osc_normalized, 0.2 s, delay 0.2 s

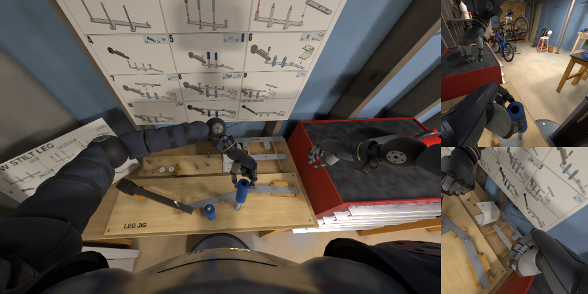R 386 -363 251, -1 9 -100, 90 43 3, 3, tips 15 38 125, 21 56 125, 4 56 125, -13 57 122, -28 58 109. L 321 -95 226, -58 4 -81, 13 99 -4, 19, tips 14 -22 124, 15 -69 125, 6 -45 63, -10 -43 56, -22 -41 51. Base. Camera 124 -4 725, 59 -3 -81, -4 -100 0

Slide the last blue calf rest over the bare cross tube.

[0.000, 0.000, 0.000, 0.000, 0.000, 0.000, 0.93, 0.000, 0.000, 0.000, 0.000, 0.000, 0.000, 0.000, 0.000, 0.000, 0.000, 0.000, 0.000, 0.000, 0.000, 0.000, -0.031, 0.005, -0.004, -0.017, -0.073, 0.000, 0.91, 0.000, 0.000, 0.000, 0.000, 0.000, 0.000, 0.000, 0.000, 0.000, 0.000, 0.000, 0.000, 0.000, 0.000, 0.000, 0.000, 0.000, 0.000]
